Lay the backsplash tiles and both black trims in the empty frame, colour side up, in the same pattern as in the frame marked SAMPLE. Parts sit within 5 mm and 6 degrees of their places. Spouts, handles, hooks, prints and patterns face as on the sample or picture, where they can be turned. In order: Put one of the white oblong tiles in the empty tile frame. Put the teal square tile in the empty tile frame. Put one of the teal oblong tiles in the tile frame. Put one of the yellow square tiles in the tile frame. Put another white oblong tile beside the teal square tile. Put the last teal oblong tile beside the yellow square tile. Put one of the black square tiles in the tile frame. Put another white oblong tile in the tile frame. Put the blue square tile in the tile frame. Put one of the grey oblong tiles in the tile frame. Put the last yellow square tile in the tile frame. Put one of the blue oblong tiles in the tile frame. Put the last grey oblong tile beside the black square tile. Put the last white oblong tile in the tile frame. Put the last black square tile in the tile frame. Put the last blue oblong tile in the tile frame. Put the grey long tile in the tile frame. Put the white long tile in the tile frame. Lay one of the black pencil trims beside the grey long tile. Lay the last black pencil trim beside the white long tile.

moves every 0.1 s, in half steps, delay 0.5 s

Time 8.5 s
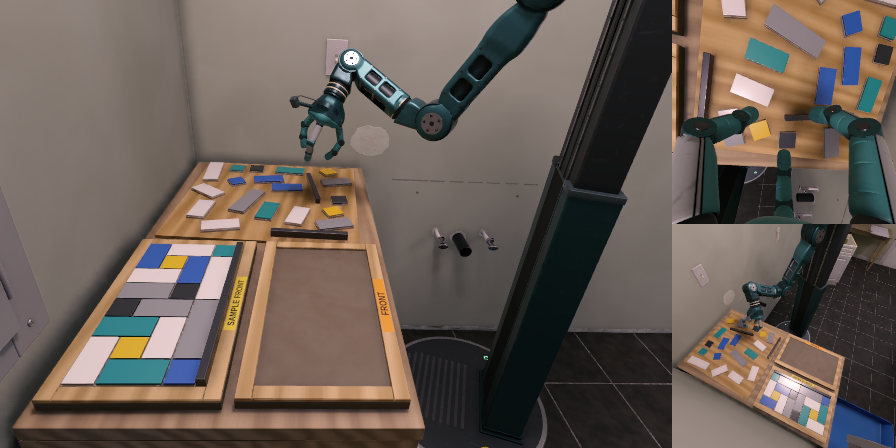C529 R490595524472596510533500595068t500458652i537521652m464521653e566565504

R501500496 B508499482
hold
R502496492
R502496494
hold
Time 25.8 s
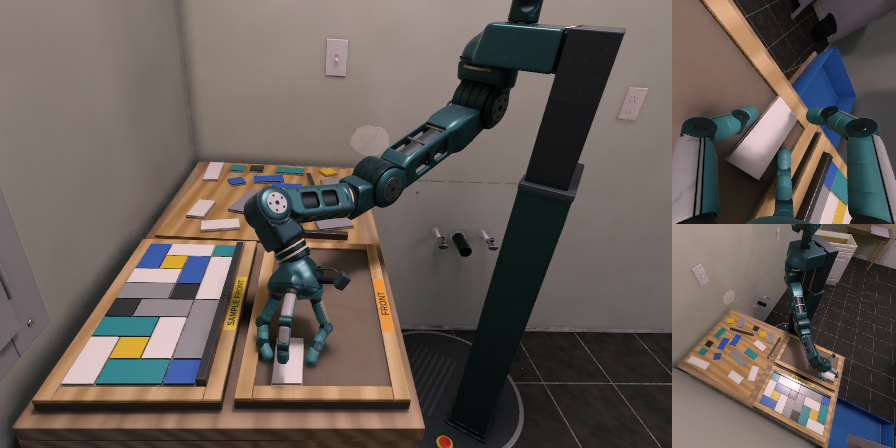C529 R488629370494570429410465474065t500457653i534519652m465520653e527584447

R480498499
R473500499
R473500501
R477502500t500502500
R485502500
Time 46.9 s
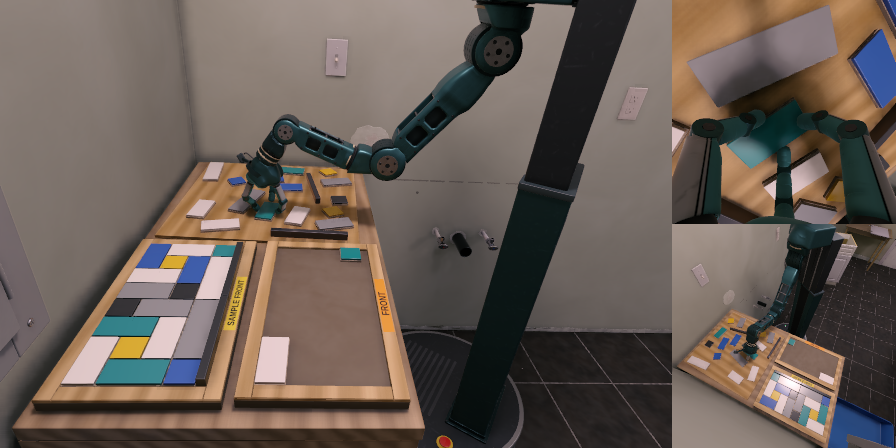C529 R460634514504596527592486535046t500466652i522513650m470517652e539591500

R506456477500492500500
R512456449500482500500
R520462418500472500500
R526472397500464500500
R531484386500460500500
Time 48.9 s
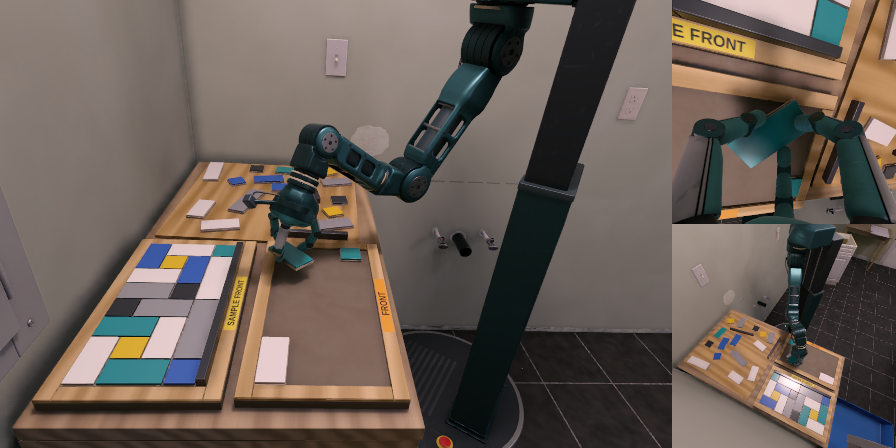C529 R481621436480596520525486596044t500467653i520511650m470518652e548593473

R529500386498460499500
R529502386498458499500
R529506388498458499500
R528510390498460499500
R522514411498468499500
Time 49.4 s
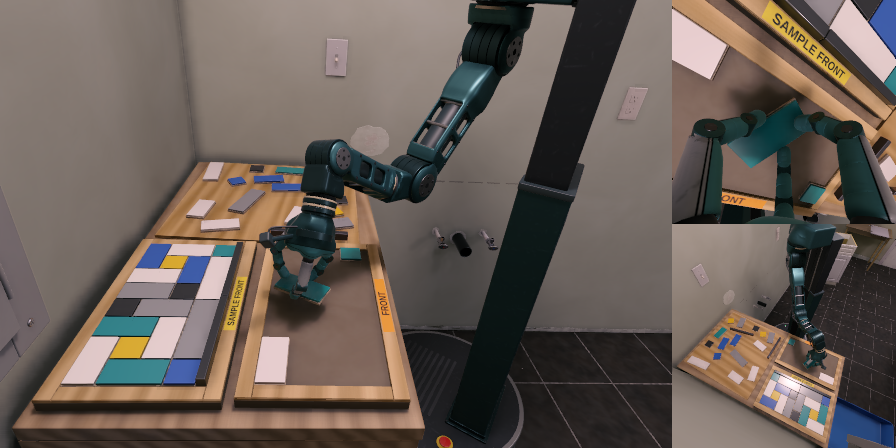C529 R489621406475596511489486598044t500467653i520511650m470518652e547587460

R516516436498478499500
R507512469498488499500
R503504490
hold
hold
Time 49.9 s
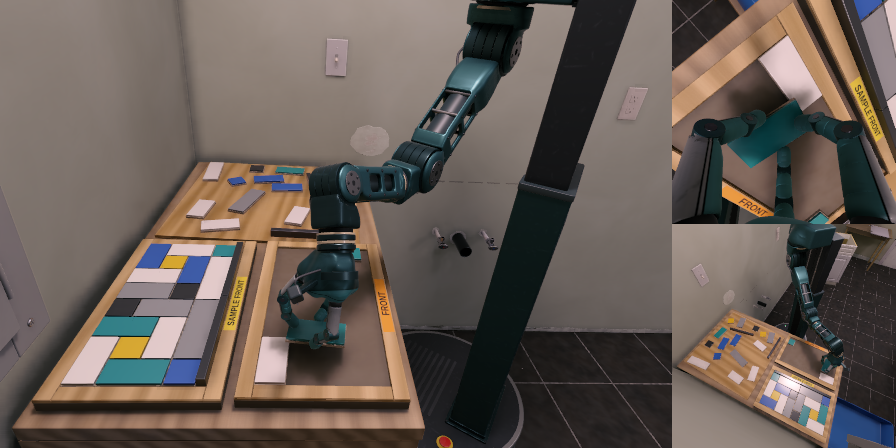C529 R497623377473596501455486588044t500467653i520511650m470518652e546574445

hold
R496508501
R494518500499500498500
R494522500
R496520501
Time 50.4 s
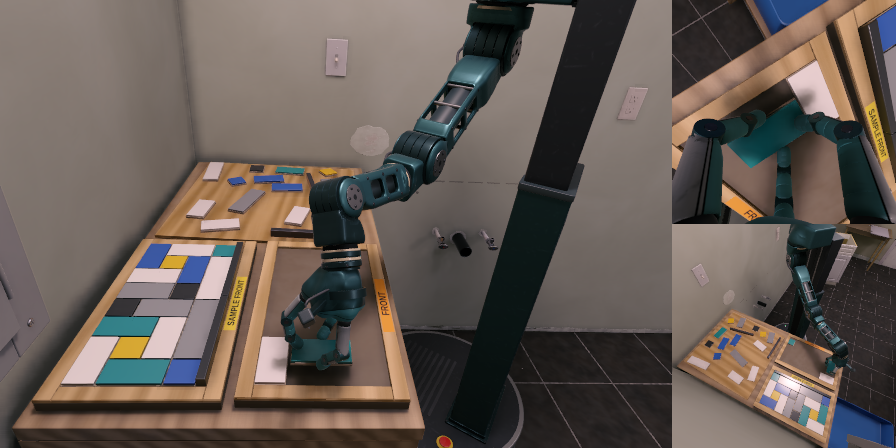C529 R498625371473596499449487585044t500467653i520511650m470517652e545567439

R498516501
R498512501t500506498m508496498
Rt500502499m503499499
R500502500t500499500m499500500
Rt500499500i501501500m499501500
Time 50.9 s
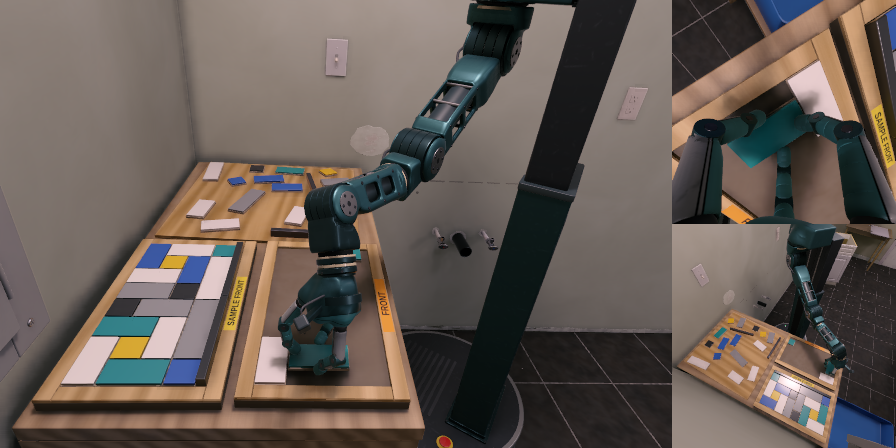C529 R497629371474597498448488585044t500467653i520511650m470517652e544566439

Rt500498500i502501500m498501500
Rt500498500i503502500m498501500
Rt500495500i507504501m495503500
Rt500497500i510506502m496502500
R500500500i510506502
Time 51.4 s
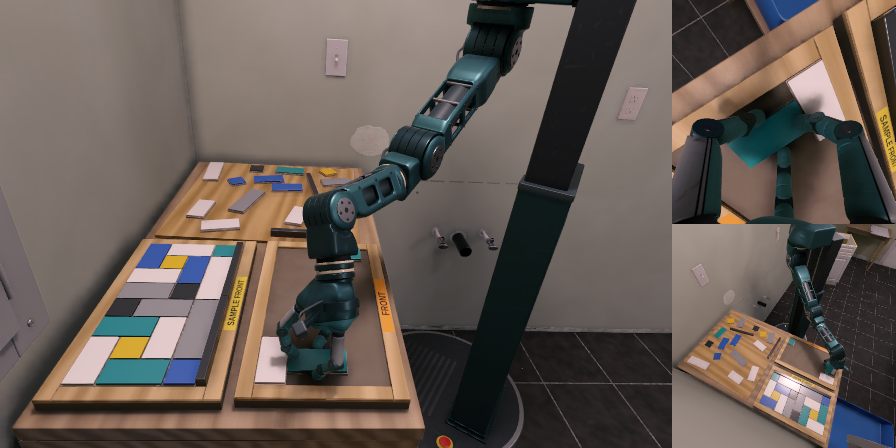C529 R497631371474597498449488585046t500465653i520511650m469518653e543565439

Rm498501500
Ri504502501
Ri502501501m498501500
R498498499
Ri501501500
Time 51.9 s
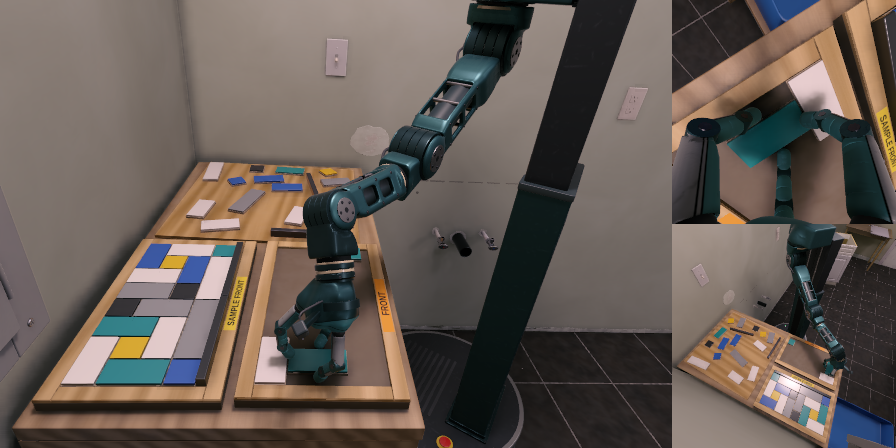C529 R497631371474597498448488585057t500461653i526515651m465520652e543565439

hold
Rm502499500
Rm503498500
hold
R499496502492500500500
R501494504481500501500
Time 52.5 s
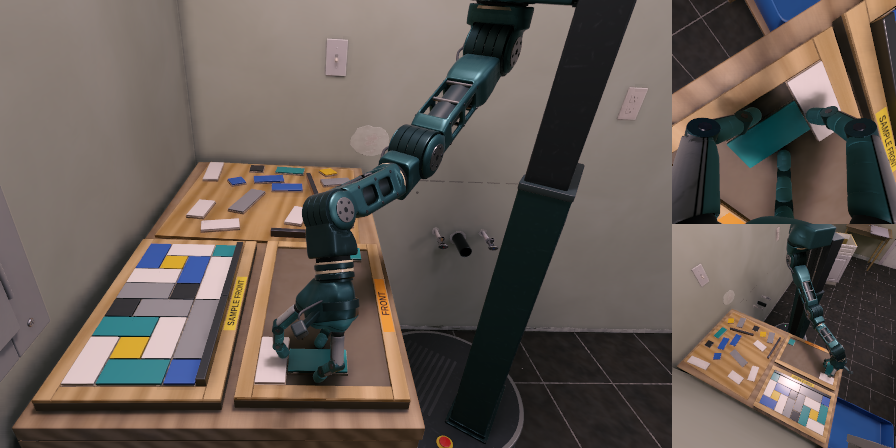C529 R496631371474597498448488585064t500461653i534519653m463521652e543564439

R501494504475500499500
R499492502475498499500
R500494492
R500500484494500500500
R500500477
R500500477
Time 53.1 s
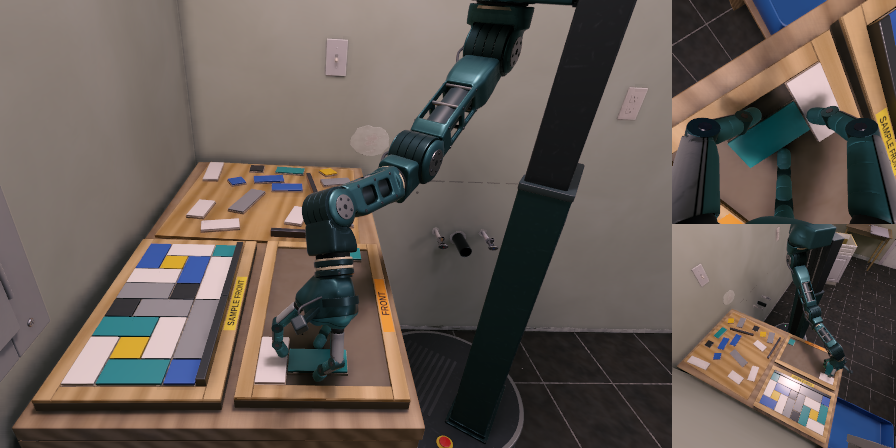C529 R496630371474596492448493585062t500461653i534520652m466520652e544569442

R501500482
R501500488
hold
R501500498
hold
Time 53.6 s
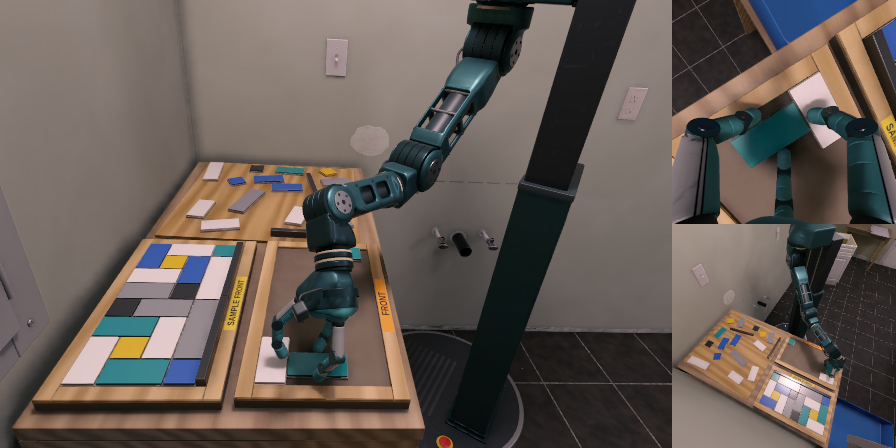C529 R496629369475595481448503585062t500461653i534520652m466520652e545573445

hold
R499492504
R498480506
R500468508
R501462511t500497500i502501500m498501500
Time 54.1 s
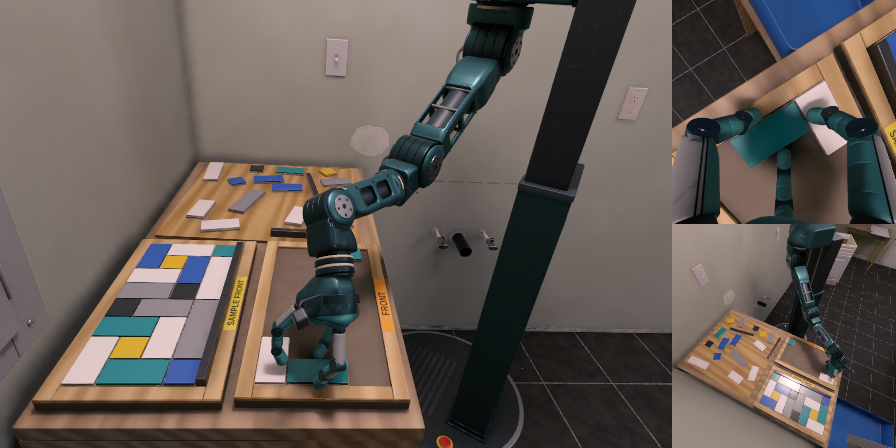C529 R497629366475595481448503585062t500461653i534520652m466520652e544570443

R502468530502506499500i503502500
R503478557502512499500i502501500
R505486586502520499500
R507492604504524499500
R509496612505526497500
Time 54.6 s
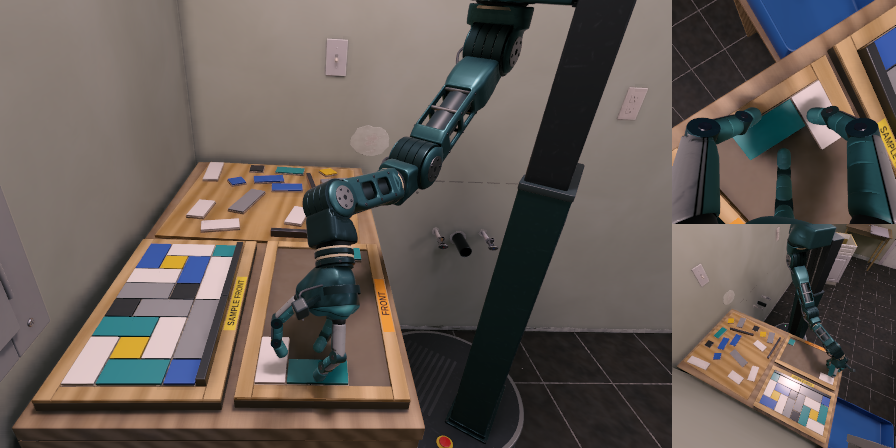C529 R497625367474595481448503585062t500461653i534520652m466520652e544572443

R509498612505526497500
R507500612505524497500
R507502612505524497500
R507502612505526497500
R507502612507526498500
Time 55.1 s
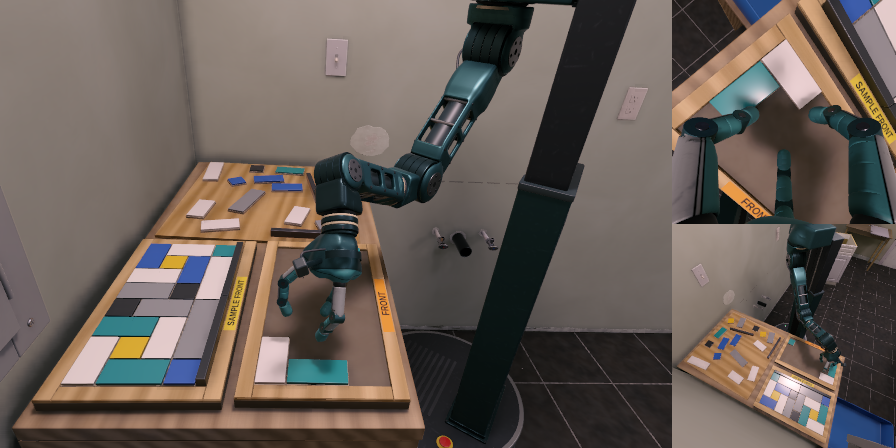C529 R497620385473595487461502592067t500458653i536521652m464521652e549584453

R507502612507526498500
R507502612505526497500
R507502612505526497500
R507502612505526497500
R507502612506524500500
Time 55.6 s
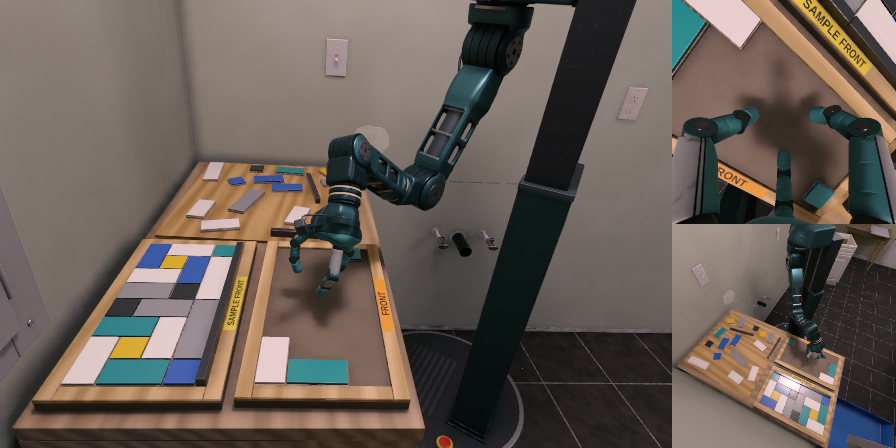C529 R499620414473596495482500598067t500458653i536521652m464521652e555596469

R507500610506524500500
R505500609505526497500
R507502612505526497500
R507502612505526497500
R507502612505524497500
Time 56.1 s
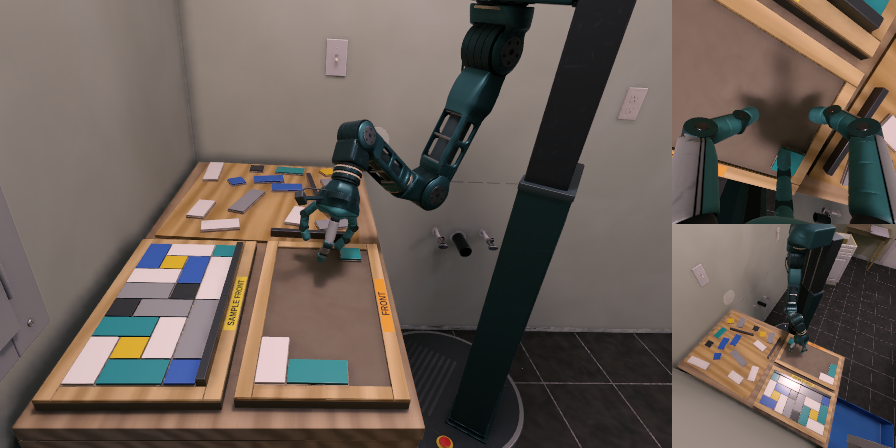C529 R500620440475597504502496600067t500458653i536521652m464521652e562602482

R507500610505524497500
R505502609507524498500
R507502612507526498500
R507506612505526497500
R507512610504526499500
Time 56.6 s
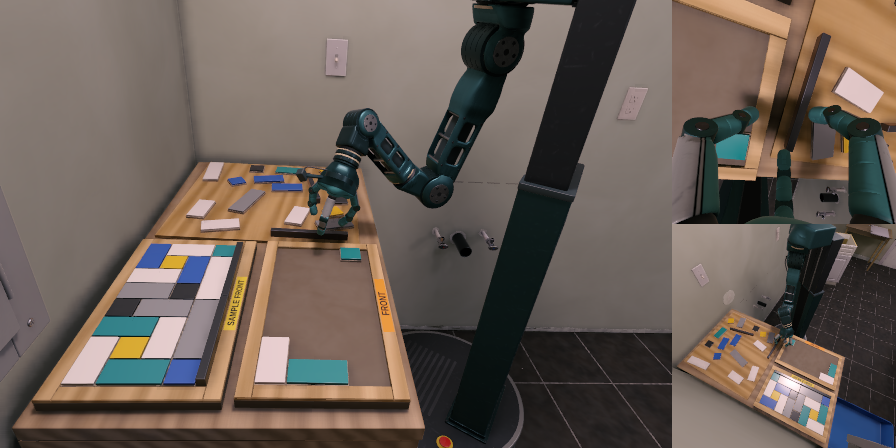C529 R502621472479597513526493596067t500458653i536521652m464521652e568605492

R505518603506524500500
R504522584504518499500
R503524559504512499500
R502518530502508499500
R501506511
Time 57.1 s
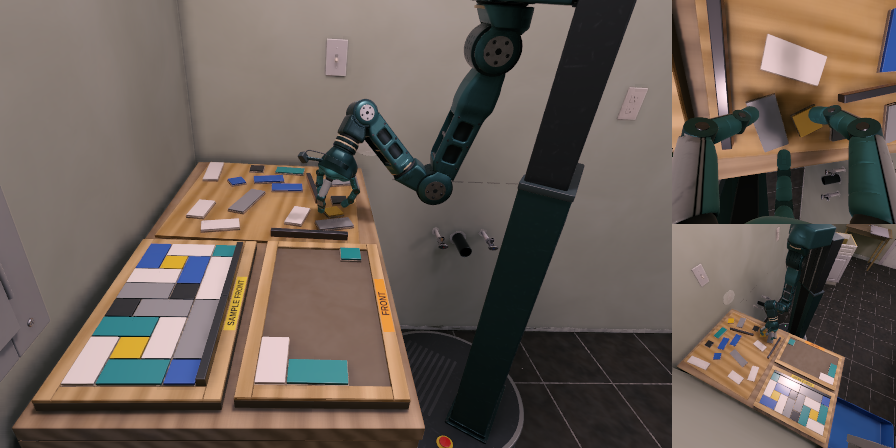C529 R503621501484597521546489588067t500458653i536521652m464521652e571606499

hold
hold
R501516498500498500500
R502532499500496500500
R502536499
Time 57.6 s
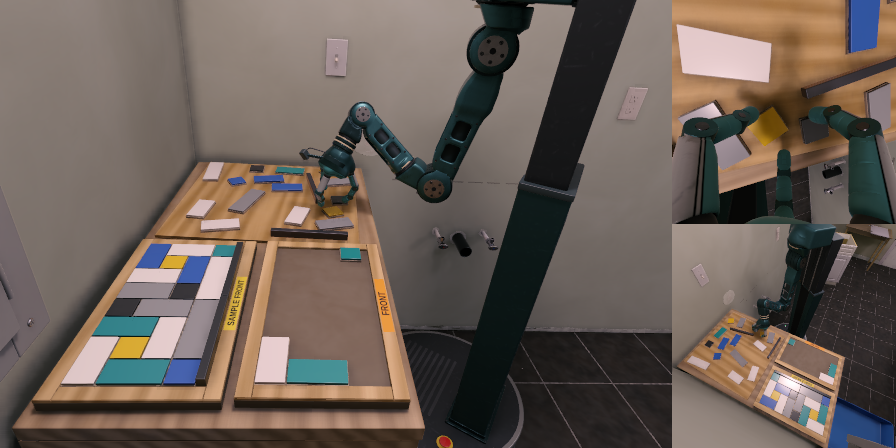C529 R504626517488596525557486581067t500458653i536521652m464521652e573606502

R501528498
R501520498
R500514500t500503500i498499500m502499500
R500506500t500509500i493496500m507496500
R502504499t500512500i490494500m510494500
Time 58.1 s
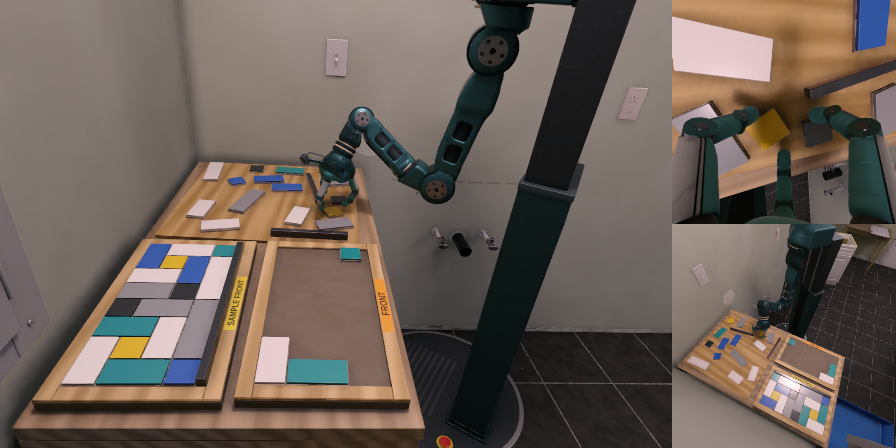C529 R504630517488596525556486582067t500458653i536521652m464521652e575607501

R503504497t500511500i490494500m510494500
Rt500502499i498499499m503498499
Rt500504497i497498498m506496497
R501504498
Rt500508498i496497499m508495498
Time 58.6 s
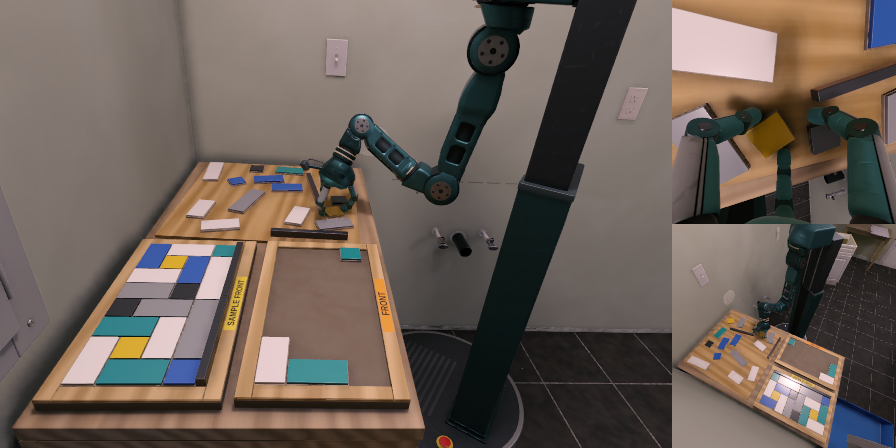C529 R504634517488596525556486582058t500463653i533519652m467519652e577607501

Rt500507499
hold
R500494500
R500486500
R500476500
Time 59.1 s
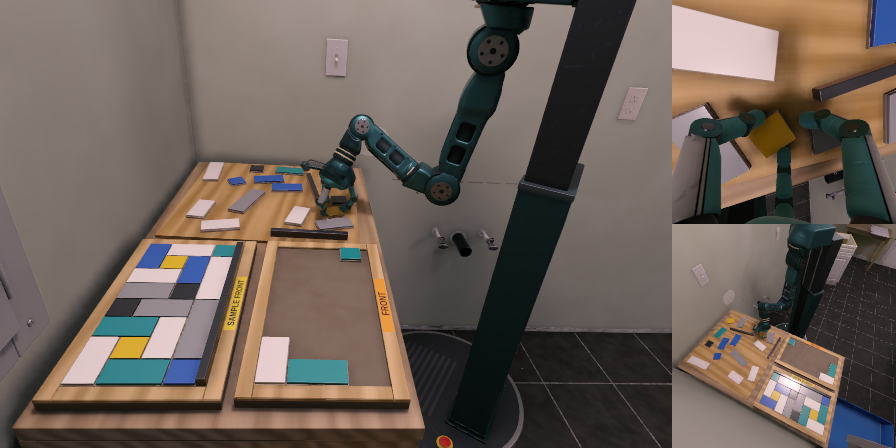C529 R505634516488596525556486582049t500466652i525515651m470517652e578607500

R499466496
R496458476500494500500
R495458449500486500500
R492464417500480500500
R489474395500476500500
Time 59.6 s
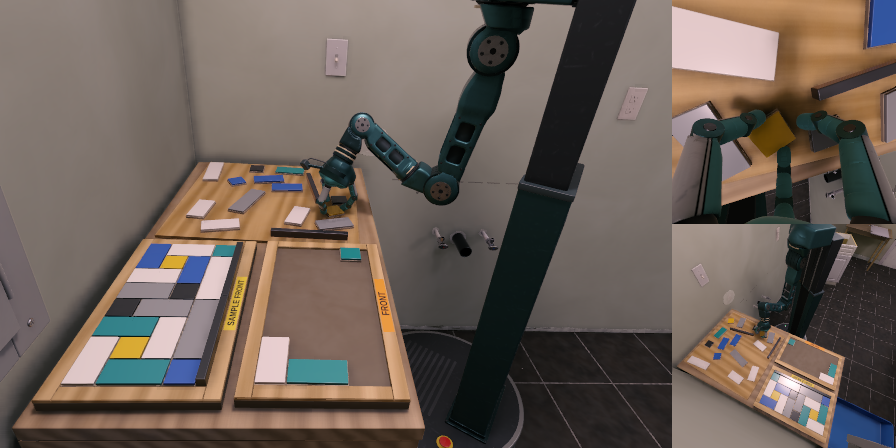C529 R505633516488596525556486582047t500466652i522513650m470518653e577607501

R488484385500472500500
R486492384500470500500
R486498384498470499500
R486500384498470499500
R487500382498470499500
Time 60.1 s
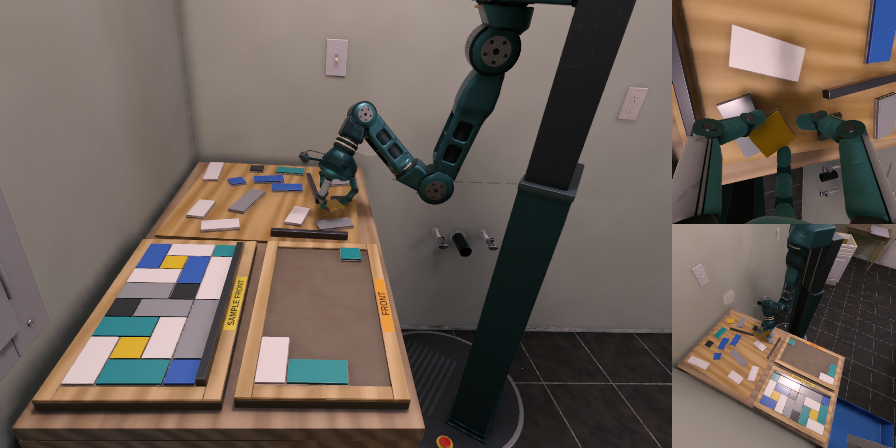C529 R504623504485596524547486587047t500466652i522513650m470518653e573606500

R487500382498470499500
R487500382498470499500
R487500382498470499500
R486500384498472499500
R486500384498472499500
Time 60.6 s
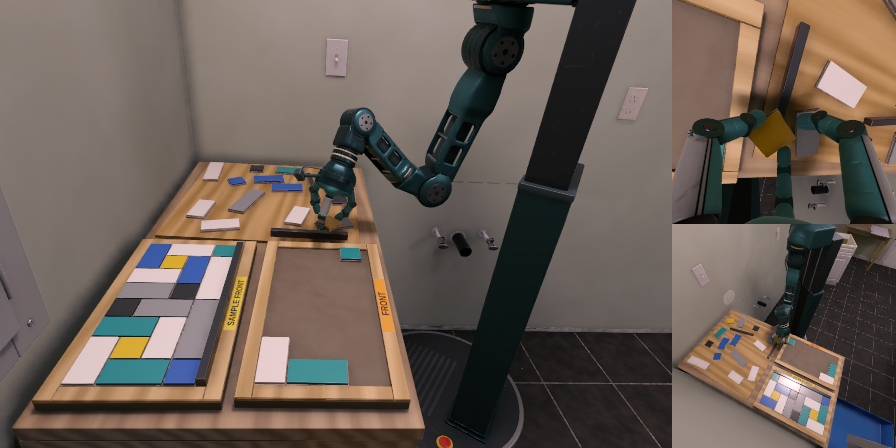C529 R501622474480596520523485596047t500466652i522513650m470518653e567605493

R486500384498470499500
R487500382498470501500
R487500382498470501500
R489500383498470499500
R486500384498470499500
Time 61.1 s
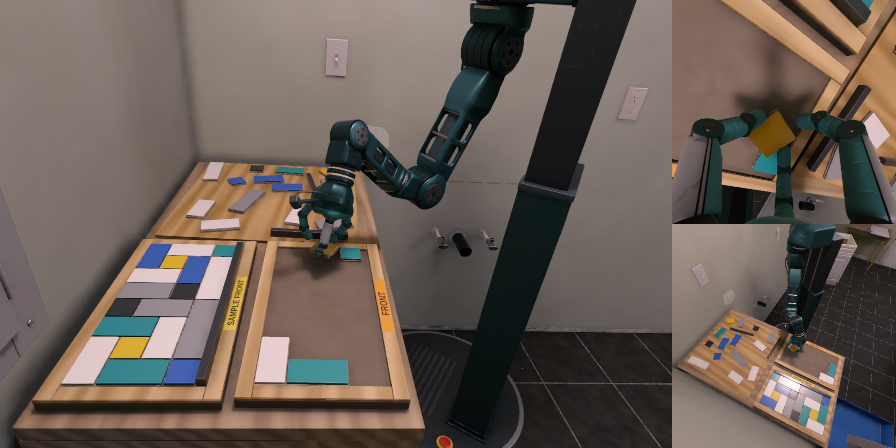C529 R498622444476596514498485599047t500466652i522513650m470518653e560601481

R486502384498470499500
R486506386498470501500
R487510389498472501500
R489516410498478499500
R492518438500484500500
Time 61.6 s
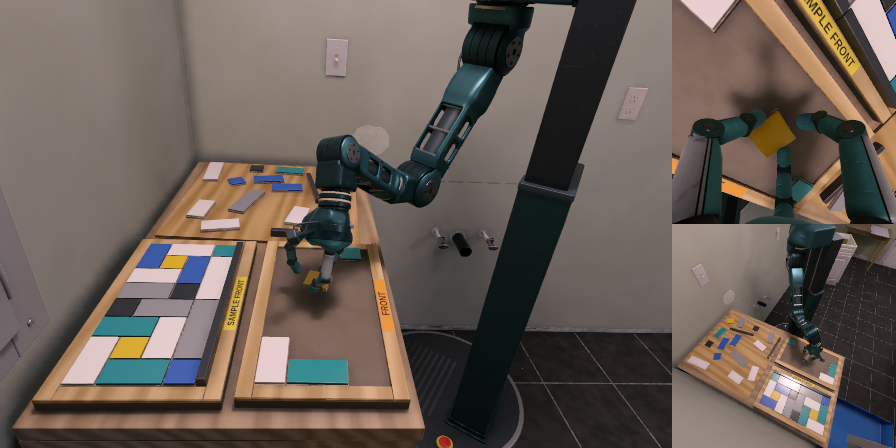C529 R495622413474596507472485595047t500466652i522513650m470518653e552593466

R494514469
R496504491498496501500
hold
hold
hold
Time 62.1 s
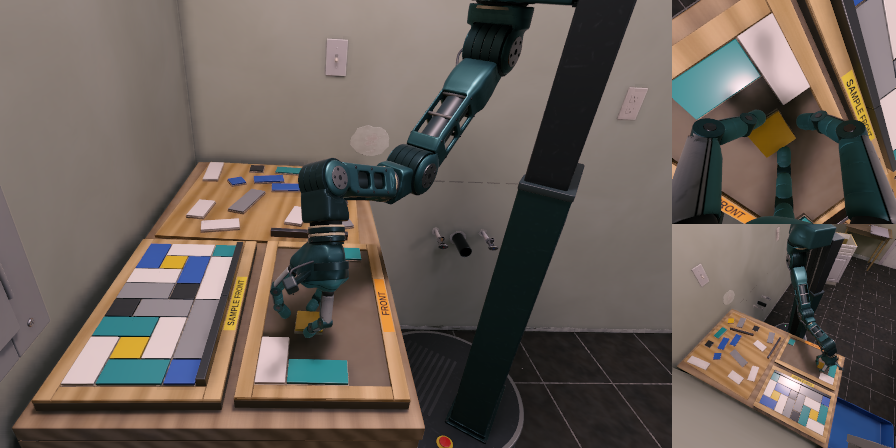C529 R492625386473596501451486586047t500466652i522513650m470518653e544578450

hold
R496506499501500498500
R492512500m509496497
R494516500502500499500
R496518499
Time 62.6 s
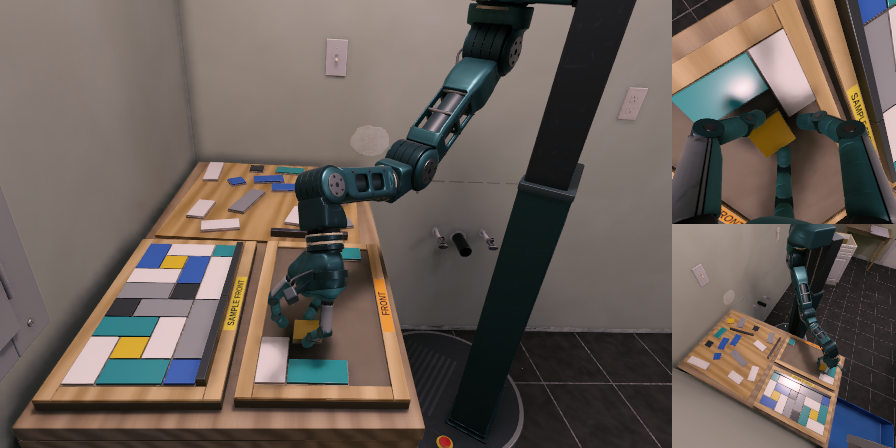C529 R492626384473596499448486585047t500466652i522513650m470518653e543574447

R499516498
R498512499t500505499m507497498
Rt500502500m502499500
R499502502t500499500m499500500
Rt500499500i501501500m499501500
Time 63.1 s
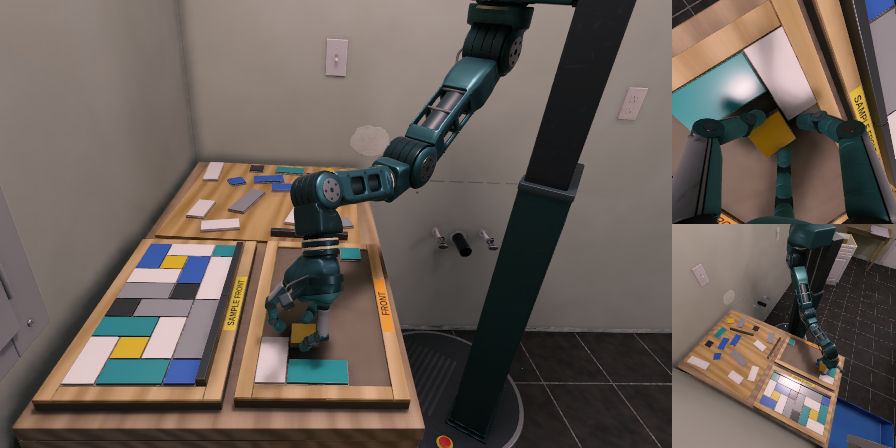C529 R491629384474596500448485584047t500466652i522513650m470517652e542573447

Rt500498499i502501500m499501499
Rt500497500i503502500m498501500
Rt500495500i506504501m496502500
Rt500495500i508505501m497502500
Rt500495500i508504501m499500500
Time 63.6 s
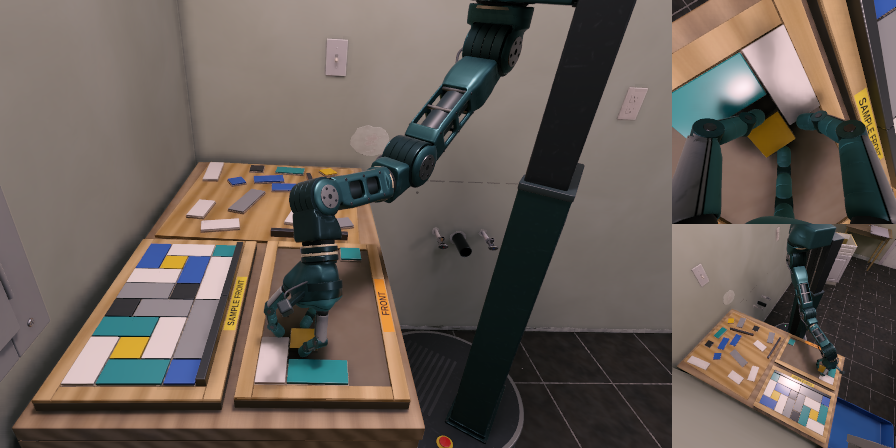C529 R490631383473596500448485584048t500465653i522513650m469518653e541572446

Ri505503501
Ri503502501
hold
R498500499
hold
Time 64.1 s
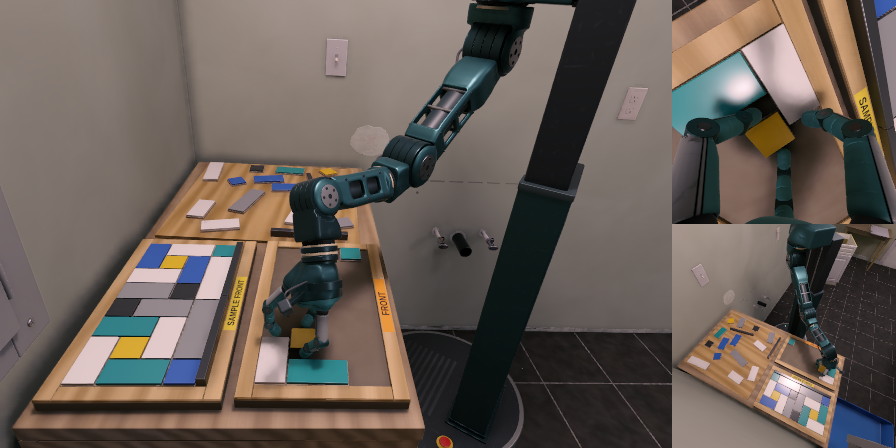C529 R490631383474596500448485584058t500461652i528516651m465520652e542572446

Rt500499501
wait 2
R500498500490500499500
R499494502479500500500t500500501
R501492504475498501500t500502500
R499492502477498500500
R500496494485500500500
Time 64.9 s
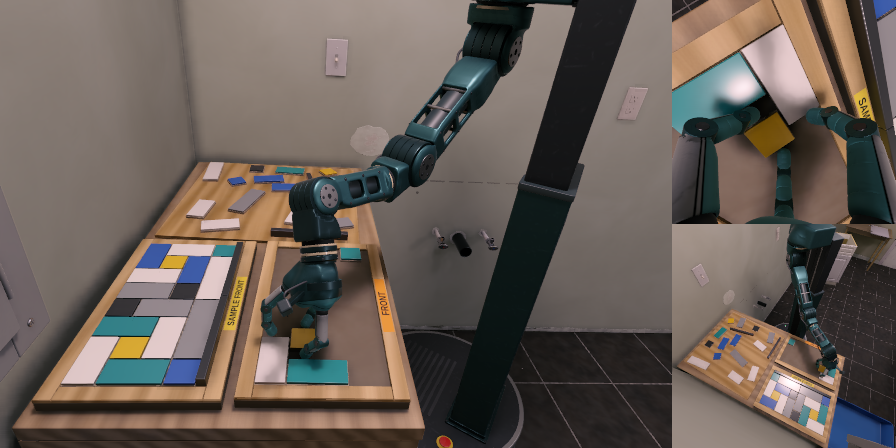C529 R490631383474596500448486584063t500459653i533519652m466520652e541572446

R500498484
R500500477498500499500
R500500477
R502500484
R501498490
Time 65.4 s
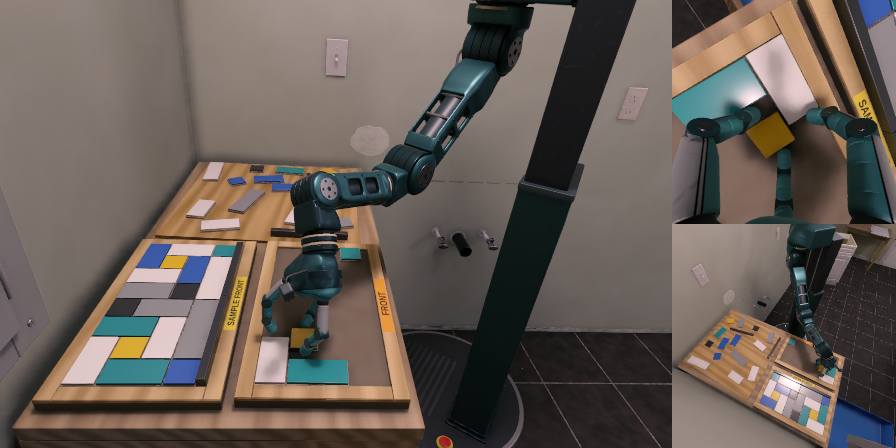C529 R490629383474595485448499585062t500460653i533519652m466520652e543579452

R499500496
hold
hold
hold
R501490504
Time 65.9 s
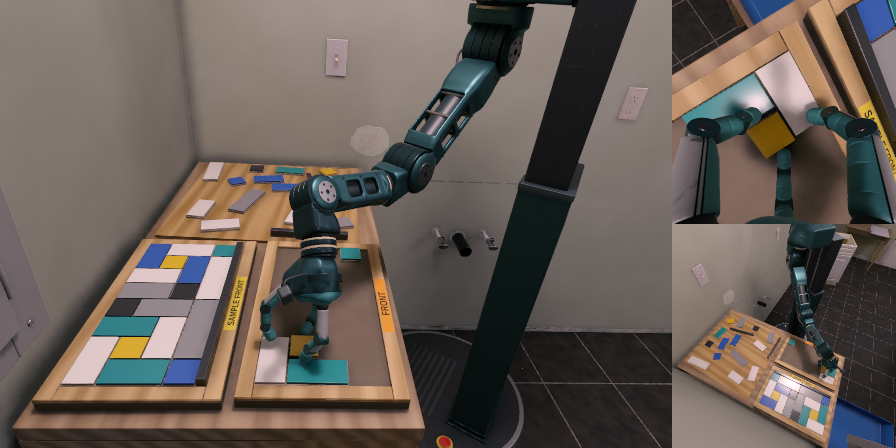C529 R490629379474595483448501585062t500460653i533519652m466520652e543577450

R500480506
R500468506
R497464510t500498499i503502500m498501500
R486466529501498502500
R473476555502498507500t500498500m498501500
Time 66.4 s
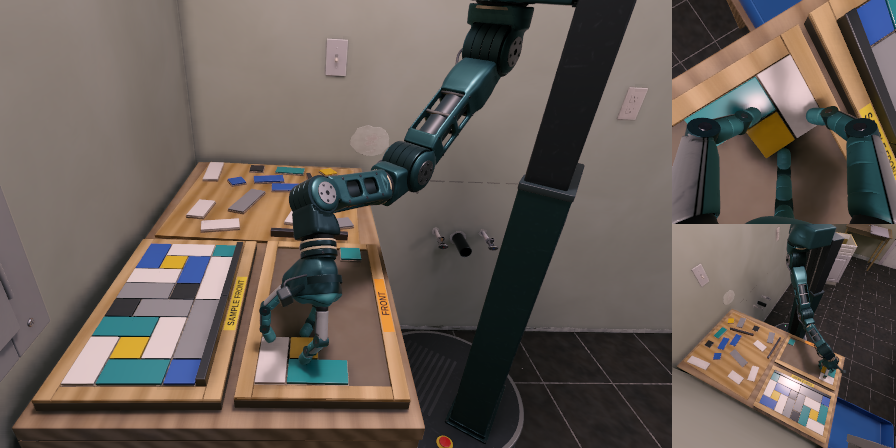C529 R490629378474595483448501585062t500460653i533519652m466520652e542576450

R457484580502496509500
R448490598504496509500
R442494604503496511500
R442498604505496512500
R442498604505496512500
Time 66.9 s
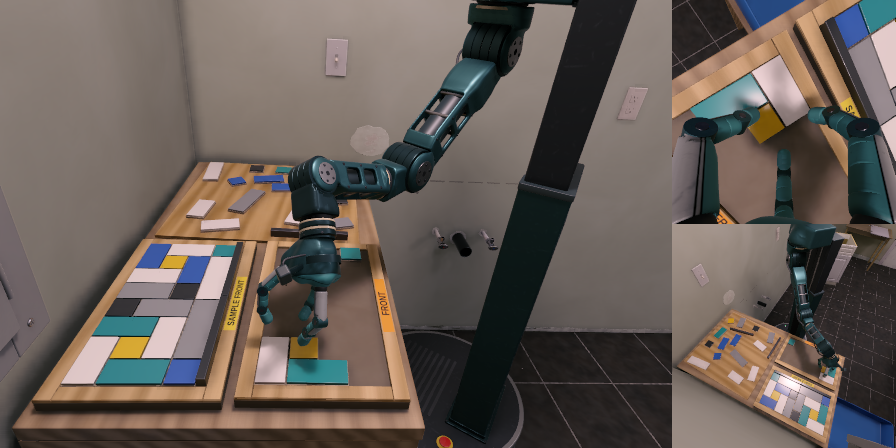C529 R488622382473595483447500585066t500459652i536521652m464521652e542577451

R444498605505496512500
R444500605503496511500
R444500605503496511500
R442500604503496511500
R442500604505496512500
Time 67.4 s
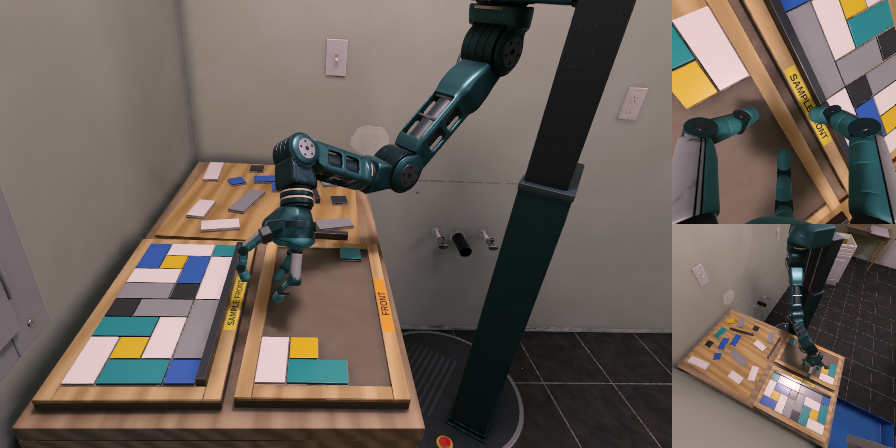C529 R474619407465592484444493583067t500458653i536521652m464521652e539583464

R443500603505496512500
R444500605505496512500
R444502605503496511500
R444502605503496511500
R442502604503498511500
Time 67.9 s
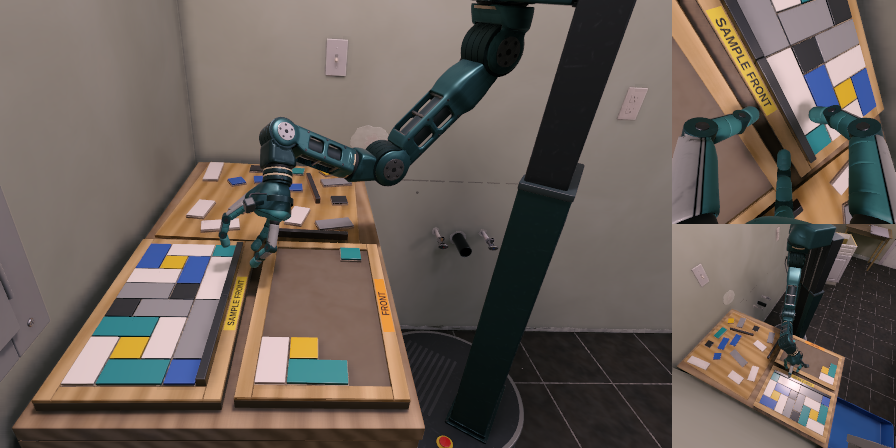C529 R459619434456588484442486580067t500458653i536521652m464521652e534585477

R443504603505498512500
R443510603505496512500
R446518599503496511500
R457524582502496509500
R470524556502498507500
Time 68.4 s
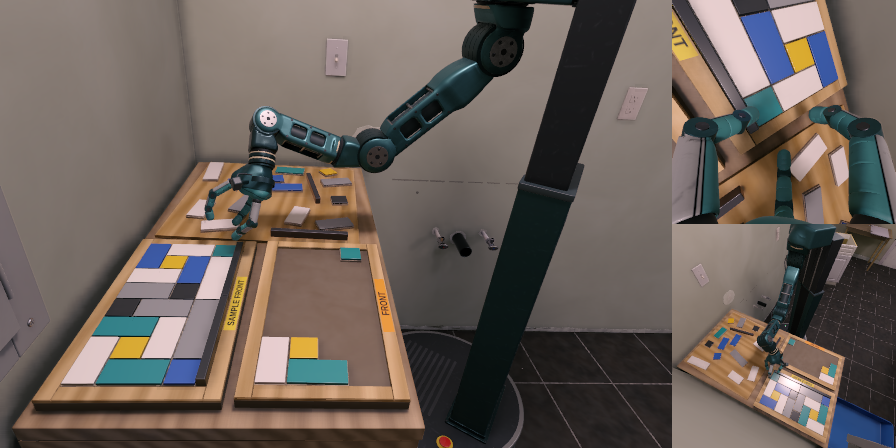C529 R444619460448584485441477577067t500458653i536521652m464521652e528582489

R486516527
R495506509
hold
hold
R502516499
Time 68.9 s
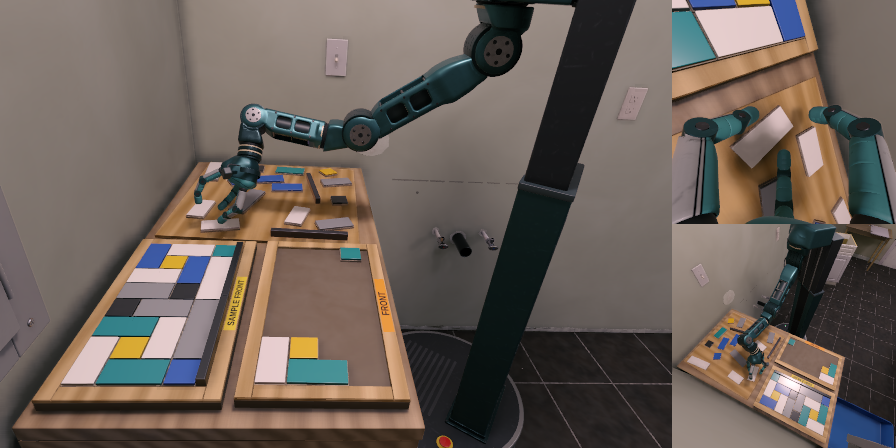C529 R430624484441579485441470575067t500458653i536521652m464521652e520573501

R502530499
R502536499
R500528500
R500520500
R500512500t500503500i498499500m502499500
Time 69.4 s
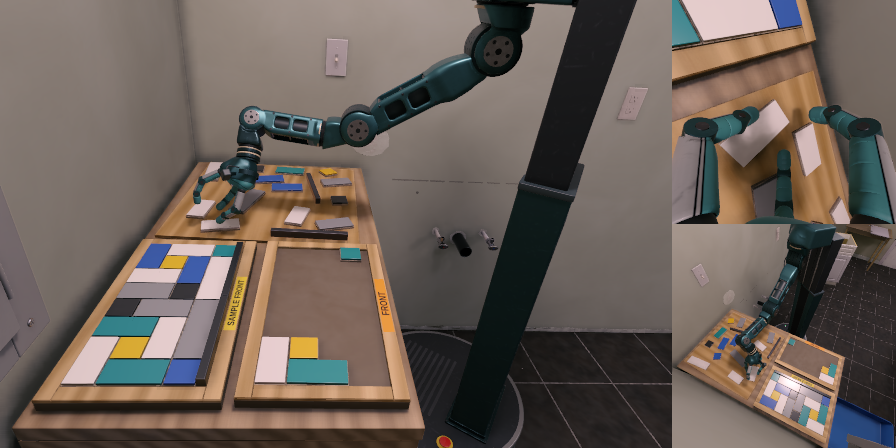C529 R429625486440579486441469575067t500458653i536521652m464521652e519571503

R502506501t500509500i493496500m507496500
R504506501t500512500i490494500m510494500
Rt500508500i490494500m510494500
R502504501t500500499i496498500m499500500
Rt500502499m502499499
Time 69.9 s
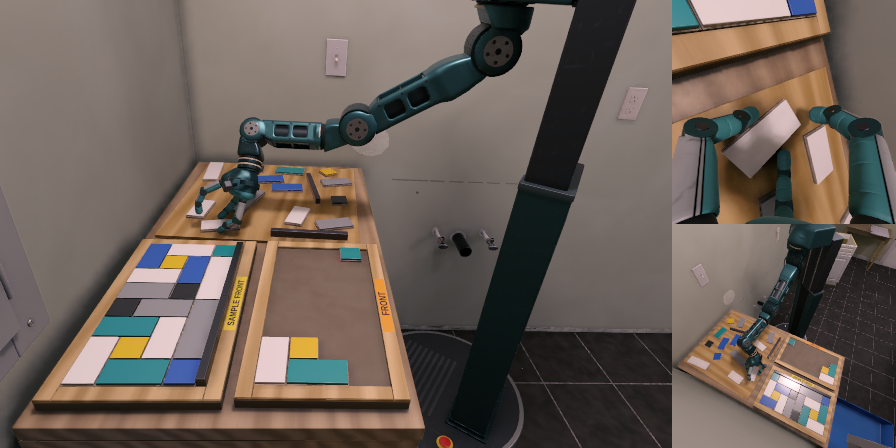C529 R429632486440579486441469575067t500458653i536521652m464521652e518570503

R502504501t500507498i497498499m506496498
Rt500510498i493496497m511494497
Rt500510498i492496497m512493497
hold
R501496502
